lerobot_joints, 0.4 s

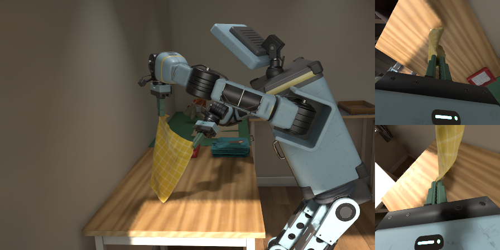R joints 79 43 -63 137 43 -66 40, 440 -48 992, 52 59 -62, 73 -68 -3, 2. L joints 136 5 -92 61 108 -100 88, 563 20 1152, 4 0 -100, 52 -85 2, 9. Torso joints 432. Base. Camera 263 1467 1430, 13 -97 -22, -99 -12 -6
{"right_j1.pos": 78.9, "right_j2.pos": 43.2, "right_j3.pos": -62.6, "right_j4.pos": 137.0, "right_j5.pos": 43.3, "right_j6.pos": -66.4, "right_j7.pos": 40.0, "right_grip.pos": 2, "left_j1.pos": 136.3, "left_j2.pos": 5.4, "left_j3.pos": -92.2, "left_j4.pos": 60.5, "left_j5.pos": 107.6, "left_j6.pos": -99.7, "left_j7.pos": 87.7, "left_grip.pos": 8, "t1.pos": 432.2, "forward.pos": 0.0, "left.pos": 0.0, "turn_left.pos": 0.0}

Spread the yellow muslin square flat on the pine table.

{"right_j1.pos": 85.7, "right_j2.pos": 36.1, "right_j3.pos": -62.4, "right_j4.pos": 138.5, "right_j5.pos": 48.0, "right_j6.pos": -85.9, "right_j7.pos": 51.0, "right_grip.pos": 5, "left_j1.pos": 135.3, "left_j2.pos": 3.6, "left_j3.pos": -93.0, "left_j4.pos": 57.9, "left_j5.pos": 107.5, "left_j6.pos": -98.9, "left_j7.pos": 100.8, "left_grip.pos": 6, "t1.pos": 432.2, "forward.pos": 0.0, "left.pos": -0.2, "turn_left.pos": 0.0}
